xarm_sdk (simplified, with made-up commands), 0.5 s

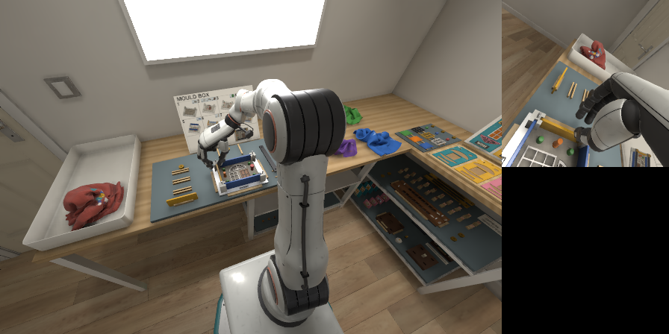R 571 99 117, -2 9 -100, 11 99 9, 15, tips 21 48 177, 34 84 178, 9 85 178, -14 57 94, -31 55 84. Base. Camera 17 129 669, 64 -23 -74, -34 -94 0
arm.set_servo_cartesian([570.9, 98.6, 117.4, 175.0, -1.5, 173.9])
arm.set_gripper_position(96)
arm.move_thumb(21.2, 48.0, 177.0)
arm.move_index(34.0, 84.3, 178.5)
arm.move_middle(8.9, 85.2, 177.8)
arm.move_ring(-14.0, 56.8, 93.8)
arm.move_little(-30.6, 55.1, 84.5)
base.move(0.0, 0.0, 0.0)

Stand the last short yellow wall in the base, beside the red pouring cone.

arm.set_servo_cartesian([538.3, 152.1, 131.4, 176.9, -0.7, 141.7])
arm.set_gripper_position(111)
arm.move_thumb(21.2, 47.4, 177.0)
arm.move_index(34.0, 86.3, 178.5)
arm.move_middle(8.8, 85.8, 177.8)
arm.move_ring(-14.0, 56.9, 93.9)
arm.move_little(-30.3, 55.0, 84.5)
base.move(0.2, 0.1, 0.0)
